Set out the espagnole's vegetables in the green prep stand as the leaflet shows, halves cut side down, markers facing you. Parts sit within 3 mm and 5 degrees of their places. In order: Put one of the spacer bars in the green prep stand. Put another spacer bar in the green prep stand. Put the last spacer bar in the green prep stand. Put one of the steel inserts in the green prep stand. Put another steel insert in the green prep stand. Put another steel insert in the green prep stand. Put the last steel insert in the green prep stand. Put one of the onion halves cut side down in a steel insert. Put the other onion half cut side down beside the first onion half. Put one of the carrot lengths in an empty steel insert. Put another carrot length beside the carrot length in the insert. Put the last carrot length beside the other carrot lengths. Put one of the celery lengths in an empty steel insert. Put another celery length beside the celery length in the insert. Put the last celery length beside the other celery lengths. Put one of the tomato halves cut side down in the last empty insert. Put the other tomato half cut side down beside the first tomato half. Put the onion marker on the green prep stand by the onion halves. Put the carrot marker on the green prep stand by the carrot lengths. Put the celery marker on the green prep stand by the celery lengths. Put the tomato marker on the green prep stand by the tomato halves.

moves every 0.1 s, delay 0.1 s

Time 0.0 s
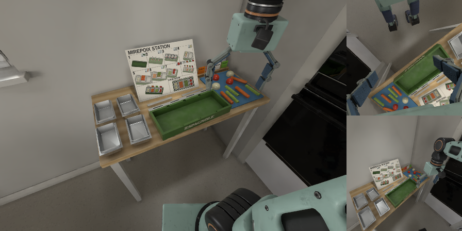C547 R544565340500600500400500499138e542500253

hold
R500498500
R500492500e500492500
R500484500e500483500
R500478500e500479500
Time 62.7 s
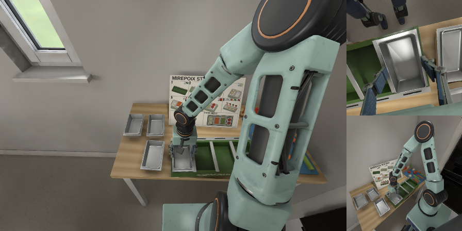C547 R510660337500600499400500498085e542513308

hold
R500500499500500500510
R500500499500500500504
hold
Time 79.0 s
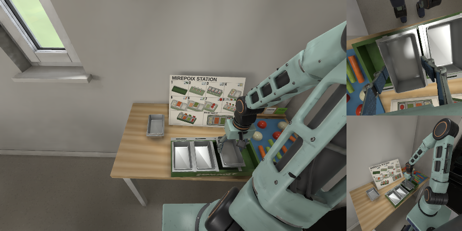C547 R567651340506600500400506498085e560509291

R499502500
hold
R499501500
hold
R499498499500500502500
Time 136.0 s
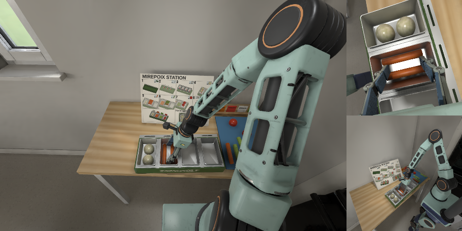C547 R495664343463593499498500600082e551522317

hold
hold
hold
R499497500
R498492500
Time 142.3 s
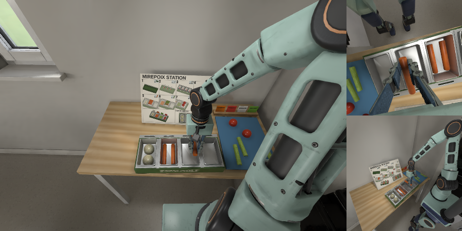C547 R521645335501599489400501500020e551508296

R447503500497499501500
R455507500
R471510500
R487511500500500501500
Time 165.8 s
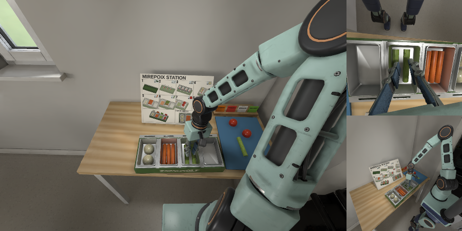C547 R520655339493599487409488461024e559516307

R500500509496451488540e479513526
R500501506498451488540
R500502503500453488539
R499503502501460489500
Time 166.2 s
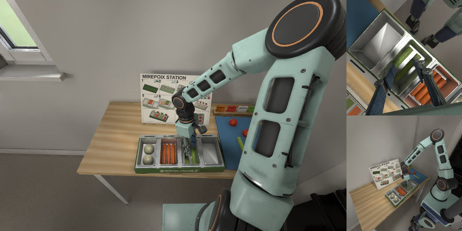C547 R521654342522596484457495410056e552522317

R499502501502469492500
R500501500502483496500
hold
R500500500500499500500
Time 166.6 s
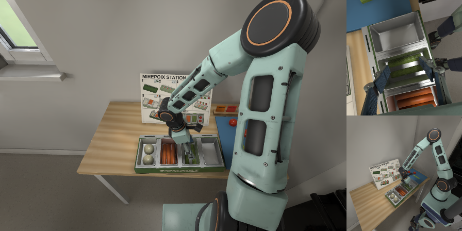C547 R521655343537593501502500400082e543521319

hold
hold
R500506500e503506506
R500513500
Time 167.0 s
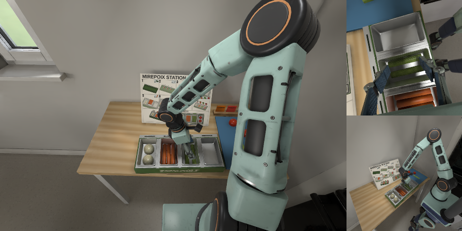C547 R521655343538593501503500400082e543521319

R500518500
R500521500
R500519500
R500514500
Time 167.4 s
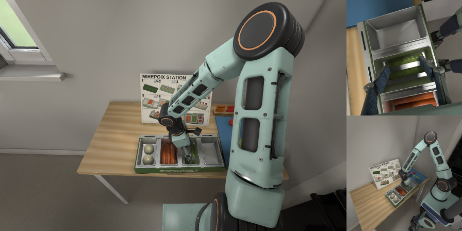C547 R521664343538593501502500400082e542528326

R498507500
R496502500
R494500500
R494499499
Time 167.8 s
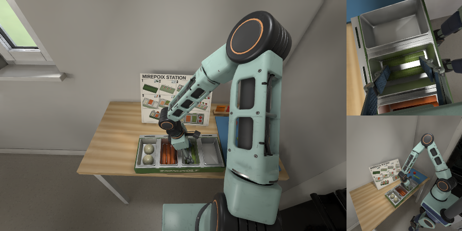C547 R520666343538593501502500400082e541529327

R495500500
R497500500
R499500500
hold
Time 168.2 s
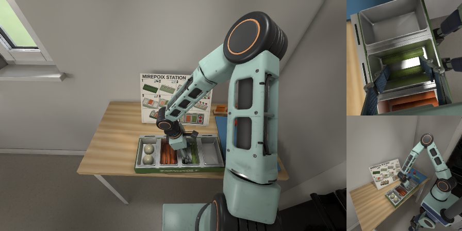C547 R518666343538593501502500400082e539530328

hold
R500500500
R499499500
R501497500
R502493500
R502485500
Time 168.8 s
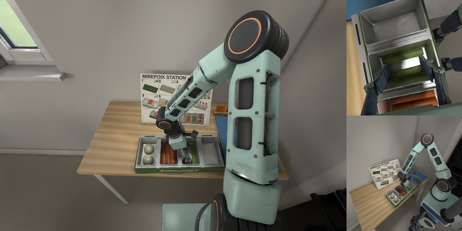C547 R518665343537593501503500400082e540528327

R502478500
R503474500
R507475501500502500468e511484481
R520482501500506501500
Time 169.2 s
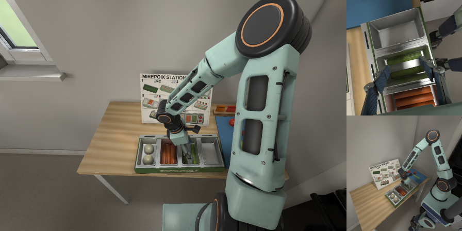C547 R519655343537593501502500400082e542523321

R534490502500512503500
R540496502500519505500
R540499501501525506500
R540500502502527506500
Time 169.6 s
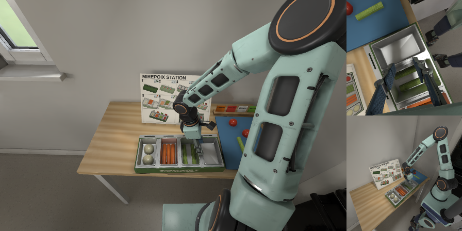C547 R534651344531595494480500402050e551517312

R540500502502527506500e528498483
R540500502503527506500e527499483
R541500502504527505500e523499482
R540500502504527504500
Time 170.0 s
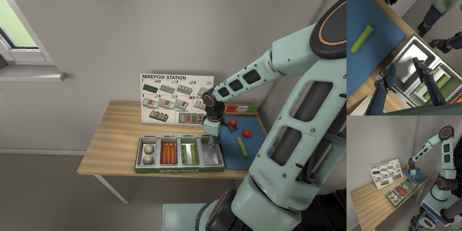C547 R554652345516598487437500422050e565516302

R539500502504527504500
R540500502505527504500
R540500501506527503500
R539500502507527502500
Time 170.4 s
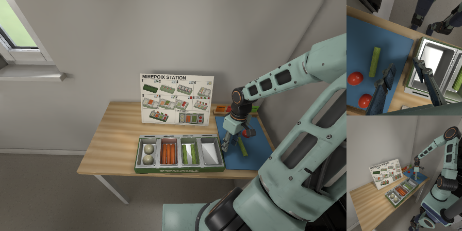C547 R570652345506599489413499450050e572516296

R540501503506526502500
R541503503506524501500
R539505502505520500500e516506491
R529508501503513500500
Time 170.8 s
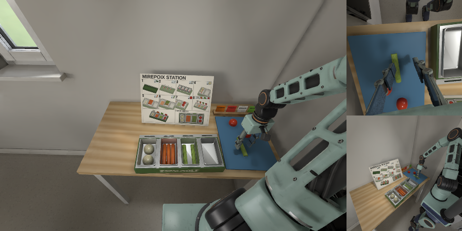C547 R588652346500600498401500486050e578517290

R518511501502506500500
R508508501
hold
R500499500500500499500
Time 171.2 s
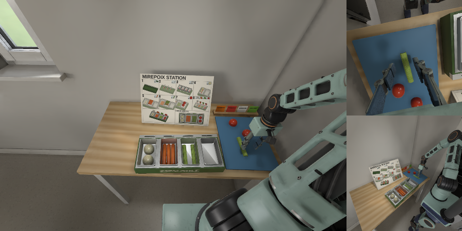C547 R595656347499600500400500495050e583520290

hold
hold
R499510500500500500486
R499520501
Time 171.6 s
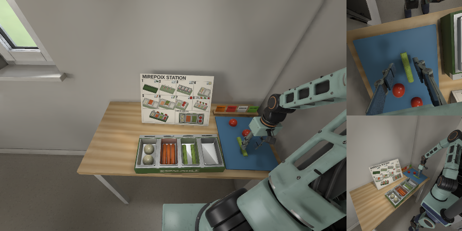C547 R595656347500600500400500495050e583520290

R499524501
R500525500
R500520500
R500514500
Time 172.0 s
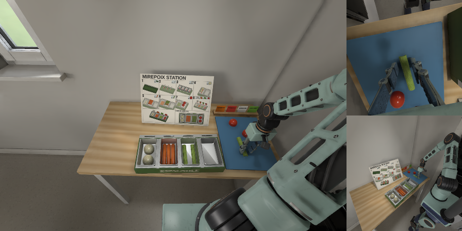C547 R595667347500600500400500495036e586525296

R500507500
hold
hold
R499500500500500500479
hold
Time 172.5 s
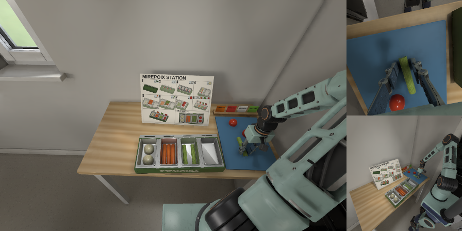C547 R595670347500600500400500495036e587528298

hold
hold
hold
hold
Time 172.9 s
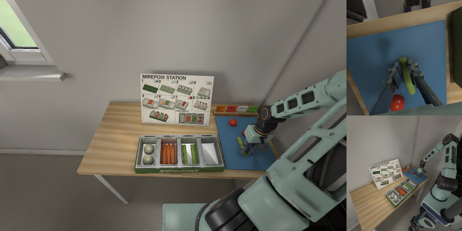C547 R594670347500600500400500495020e587527298

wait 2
R498491499
R493481496
R480476489499500500500
R465475483498500500500
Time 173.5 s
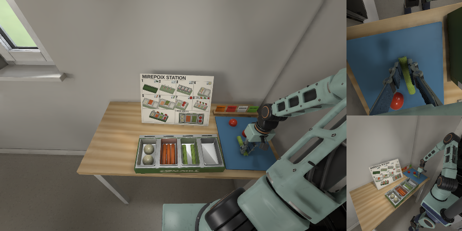C547 R593666346500600500400500495020e585524296

R455475479497501500500
R449477478496501501500e469478488
R446481481495501501500e470482491
R444483484495501501500e470485495
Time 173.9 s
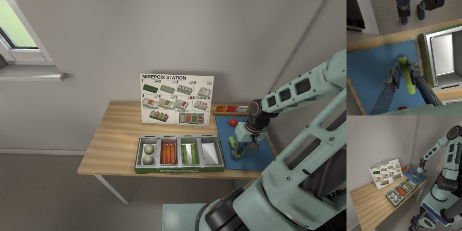C547 R572654337501600496400501496020e567511289

R441485488495501501500e471488499
R440488493495501501500e475493503
R439492498495500501500e480498510
R439496503496500501500e484502517
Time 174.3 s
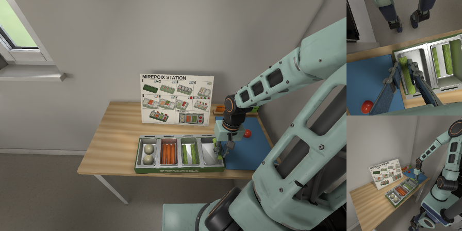C547 R549648332501600491400501498020e557507289

R443500507497501501500e488506524
R450504508497501501500e492510527
R467510506
R483513504
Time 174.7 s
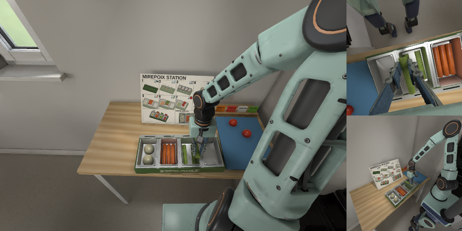C547 R525648334502599485400501498020e551509298

R494508501
hold
hold
hold
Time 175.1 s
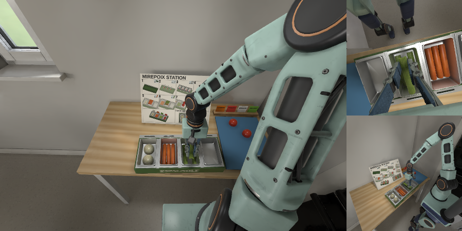C547 R520651335500599485400500498020e550512303

R500506501
R499511501
R499517500
R500521499
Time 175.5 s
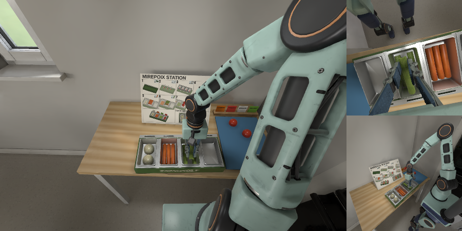C547 R520654335500599485400500498020e550514307

R500521500
R500517500
R500511500
R500506500
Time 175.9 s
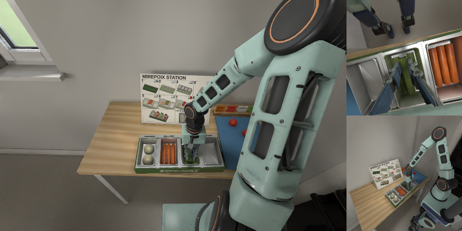C547 R520662335500599485400500498020e550518313

hold
hold
R500500500
hold
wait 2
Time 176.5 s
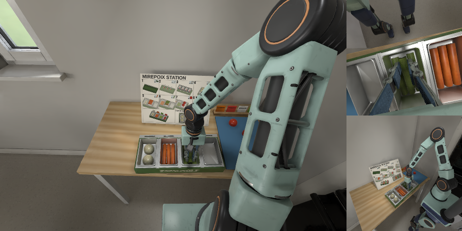C547 R520664335501599485400500498020e549519314

R499500499500500500510
R499500499500500500504
R500500500
hold
R500498500
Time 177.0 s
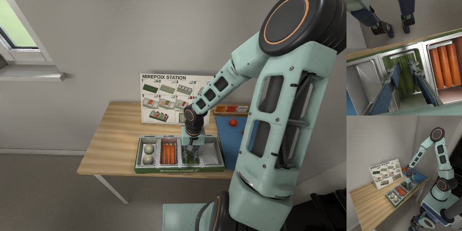C547 R520664335501599485400500498024e549519314

R500489500
R501479500
R502475501
R506476505500500500540
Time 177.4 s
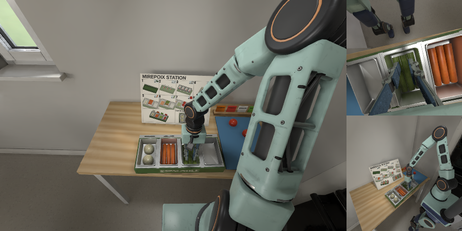C547 R520659335501599485400500498024e549516310

R517483516500502500540
R529492525500505501540e519504498
R539499534501510501540e524509504
R545502539503515500531e522511506
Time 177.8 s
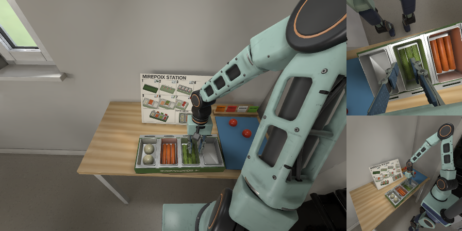C547 R527651341500599486400500502041e554513304

R547503540503517499500e520512507
R548504540504517498500e519513509
R548504541504517498500
R547503540504517498500
